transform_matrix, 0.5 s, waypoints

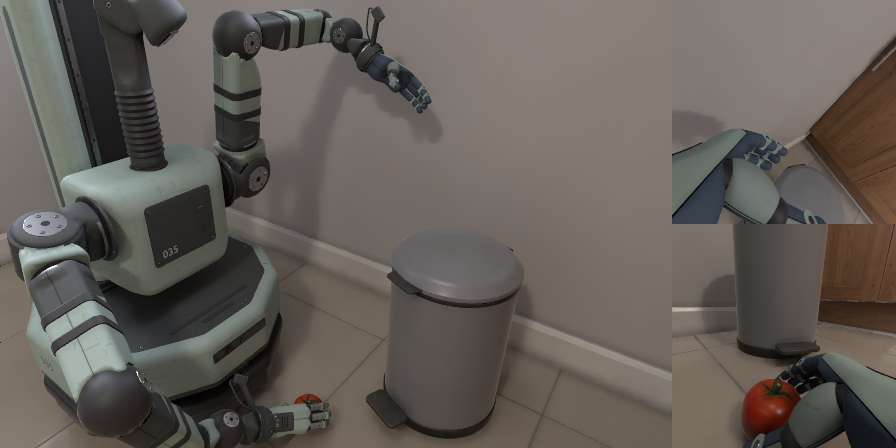R 372 58 36, -23 74 -63, 88 44 19, 73, tips 13 -3 104, 18 81 105, 3 83 105, -10 83 102. L 391 396 635, 74 -56 -38, -39 -81 43, 72, tips 13 3 104, 18 -81 105, 3 -83 105, -10 -83 102. Camera 833 -461 841, -52 71 -47, 81 59 0
right matrix: -0.419 0.879 -0.227 0.372 0.514 0.436 0.739 0.058 0.749 0.193 -0.634 0.036; gripper: 0.073; thumb: 0.013 -0.003 0.104; index: 0.018 0.081 0.105; middle: 0.003 0.083 0.105; ring: -0.010 0.083 0.102
left matrix: 0.551 -0.393 0.736 0.391 0.167 -0.812 -0.559 0.396 0.817 0.431 -0.382 0.635; gripper: 0.072; thumb: 0.013 0.003 0.104; index: 0.018 -0.081 0.105; middle: 0.003 -0.083 0.105; ring: -0.010 -0.083 0.102

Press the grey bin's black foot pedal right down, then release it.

right matrix: -0.417 0.880 -0.227 0.370 0.517 0.435 0.737 0.065 0.747 0.190 -0.637 0.028; gripper: 0.045; thumb: 0.013 0.007 0.104; index: 0.018 0.076 0.105; middle: 0.003 0.073 0.105; ring: -0.010 0.073 0.102
left matrix: 0.530 -0.449 0.719 0.407 0.118 -0.801 -0.587 0.380 0.840 0.396 -0.371 0.627; gripper: 0.053; thumb: 0.013 -0.008 0.104; index: 0.018 -0.071 0.105; middle: 0.003 -0.073 0.105; ring: -0.010 -0.073 0.102
